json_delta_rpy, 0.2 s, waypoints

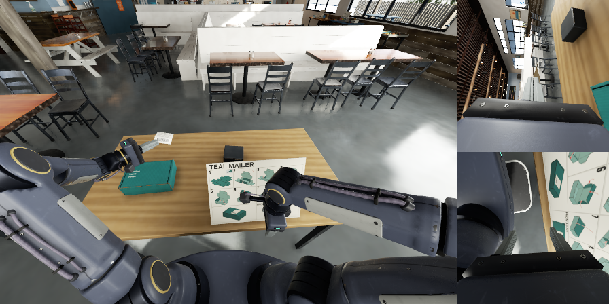R 243 -130 212, 0 -1 -100, 100 -4 0, 70. L 556 329 282, 74 -66 -10, -8 7 -99, 0. Base. Head 0 46. Camera 54 1 744, 69 0 -72, 0 -100 0

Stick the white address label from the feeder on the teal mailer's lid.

{"right": {"position": {"x": -0.6, "y": 1.0, "z": 0.2}, "rotation": {"roll": 0.0, "pitch": -0.1, "yaw": 0.0}}, "left": {"position": {"x": -1.0, "y": 1.0, "z": 0.0}}, "base": {"forward": -7.2, "left": 44.8, "turn_left": 4.3}, "head": {"pan": 0.1, "tilt": 0.0}}
